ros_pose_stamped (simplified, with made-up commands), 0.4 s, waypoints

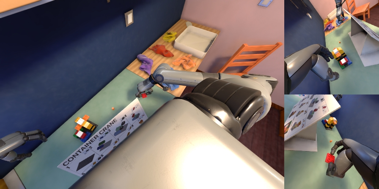R 355 -284 138, 1 1 -100, 51 86 1, 14, tips 17 25 107, 26 67 109, 6 45 65, -13 42 58. L 424 276 250, -2 -2 -100, -38 92 -1, 50, tips 17 -13 124, 27 -80 124, 6 -80 125, -13 -40 67. Base. Camera 100 -45 737, 38 -34 -86, -66 -75 0
right_pose: {position: {x: 0.3549, y: -0.2844, z: 0.1384}, orientation: {x: 0.266, y: 0.964, z: 0.006, w: 0.002}}
right_gripper: {position: 0.0144}
right_thumb: {thumb_x: 0.0171, thumb_y: 0.0248, thumb_z: 0.1073}
right_index: {index_x: 0.0258, index_y: 0.0665, index_z: 0.1089}
right_middle: {middle_x: 0.0056, middle_y: 0.0448, middle_z: 0.0652}
right_ring: {ring_x: -0.0135, ring_y: 0.0422, ring_z: 0.0579}
left_pose: {position: {x: 0.4239, y: 0.2761, z: 0.2497}, orientation: {x: 0.194, y: -0.981, z: 0.007, w: 0.013}}
left_gripper: {position: 0.0504}
left_thumb: {thumb_x: 0.0168, thumb_y: -0.0129, thumb_z: 0.1238}
left_index: {index_x: 0.0265, index_y: -0.0797, index_z: 0.1244}
left_middle: {middle_x: 0.0056, middle_y: -0.0799, middle_z: 0.1246}
left_ring: {ring_x: -0.0131, ring_y: -0.0404, ring_z: 0.0666}
base: {forward: 0.0000, left: 0.0000, turn_left: 0.000}

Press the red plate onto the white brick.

right_pose: {position: {x: 0.3941, y: -0.1517, z: 0.1859}, orientation: {x: 0.150, y: 0.989, z: 0.007, w: -0.005}}
right_gripper: {position: 0.0105}
right_thumb: {thumb_x: 0.0173, thumb_y: 0.0255, thumb_z: 0.1063}
right_index: {index_x: 0.0248, index_y: 0.0625, index_z: 0.1073}
right_middle: {middle_x: 0.0056, middle_y: 0.0448, middle_z: 0.0651}
right_ring: {ring_x: -0.0134, ring_y: 0.0422, ring_z: 0.0578}
left_pose: {position: {x: 0.4242, y: 0.2762, z: 0.2495}, orientation: {x: 0.194, y: -0.981, z: 0.007, w: 0.013}}
left_gripper: {position: 0.0505}
left_thumb: {thumb_x: 0.0166, thumb_y: -0.0128, thumb_z: 0.1230}
left_index: {index_x: 0.0266, index_y: -0.0799, index_z: 0.1244}
left_middle: {middle_x: 0.0056, middle_y: -0.0799, middle_z: 0.1249}
left_ring: {ring_x: -0.0132, ring_y: -0.0404, ring_z: 0.0662}
